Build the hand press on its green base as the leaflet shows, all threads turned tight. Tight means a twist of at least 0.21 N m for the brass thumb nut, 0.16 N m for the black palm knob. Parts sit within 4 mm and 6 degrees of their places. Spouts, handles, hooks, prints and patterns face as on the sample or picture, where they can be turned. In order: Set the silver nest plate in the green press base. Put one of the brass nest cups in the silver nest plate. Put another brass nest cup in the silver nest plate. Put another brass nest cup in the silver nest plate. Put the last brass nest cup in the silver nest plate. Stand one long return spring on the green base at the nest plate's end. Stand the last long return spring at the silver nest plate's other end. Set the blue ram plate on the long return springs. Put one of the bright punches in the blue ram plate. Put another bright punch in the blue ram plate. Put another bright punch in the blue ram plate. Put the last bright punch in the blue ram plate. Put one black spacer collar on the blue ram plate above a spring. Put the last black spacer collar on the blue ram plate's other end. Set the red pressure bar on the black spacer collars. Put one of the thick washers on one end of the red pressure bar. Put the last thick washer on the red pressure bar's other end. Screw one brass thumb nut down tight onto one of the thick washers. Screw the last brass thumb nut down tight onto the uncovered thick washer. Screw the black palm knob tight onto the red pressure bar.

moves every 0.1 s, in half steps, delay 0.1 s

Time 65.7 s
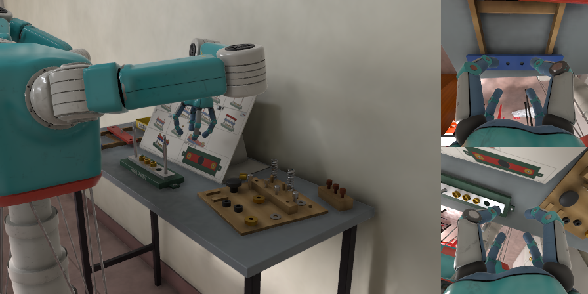C519 R487590539481598502520506402051t500466623i530500624m500530623r469500623e511537467 L382607632500600500598500482070t500542623i542500623m500458623r459500623e316523637

R577494457505478513500t500509497i483500494m500484494r517500494e503502442
R577496463507478513500t500502499i497500499m500497499r502500499
R576504469507478513500t500510498i491500497m500491497r509500497
R570510481508478513500t500500502i508500503m500508503r493500503
R559516491508480513500i507500502
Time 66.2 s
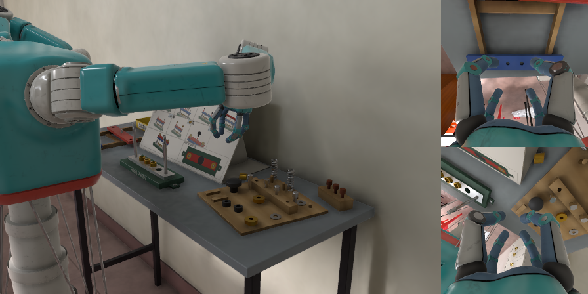C519 R508591530468595503538516409034t500474622i521500621m500521621r478500621e512540457 L382607632500600500598500482070t500542623i542500623m500458623r459500623e317522637

R553522500508480513500
R549526509508482513500t500499500
R544530516508482513500
R542534519508482513500
R535534522508486511500
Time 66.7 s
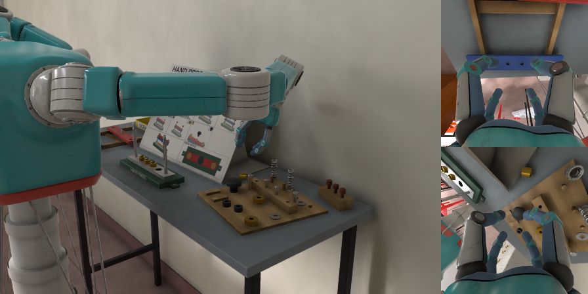C519 R521599532455589503551528419044t500471623i528500623m500529623r472500623e512548466 L382607632500600500598500482070t500542623i542500623m500458623r459500623e316522637

R522532522506490509500
R510528522505492505500
R501524524
R494522523502498500500
R490522522
